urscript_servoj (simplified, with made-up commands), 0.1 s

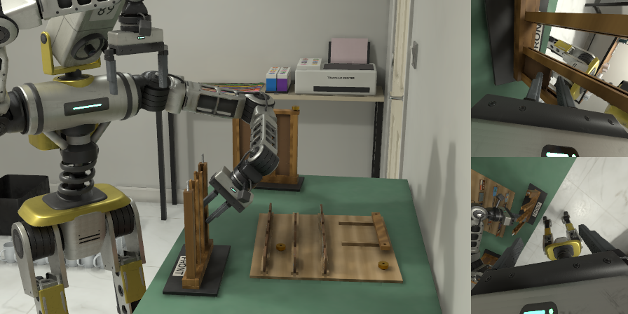R joints 142 6 -100 77 -38 98 -109, 340 31 489, 0 0 -100, 0 -100 0, 110. L joints 62 65 -79 103 -59 84 -11, 312 211 131, -47 -54 -70, -47 -51 72, 27. Torso joints 472. Base. Camera 1604 -609 762, -78 55 -30, 58 81 -1
right: servoj([2.4866, 0.0992, -1.7463, 1.3467, -0.6692, 1.7170, -1.9080])
right: rq_move(0)
left: servoj([1.0742, 1.1333, -1.3779, 1.7993, -1.0291, 1.4630, -0.1933])
left: rq_move(192)
set_torso([0.472])
set_base([0.000, 0.000, 0.0000])

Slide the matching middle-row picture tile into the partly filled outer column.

left: servoj([1.1202, 1.1852, -1.3477, 1.7861, -1.0236, 1.5418, -0.2076])
left: rq_move(197)
set_base([0.000, 0.000, -0.0001])
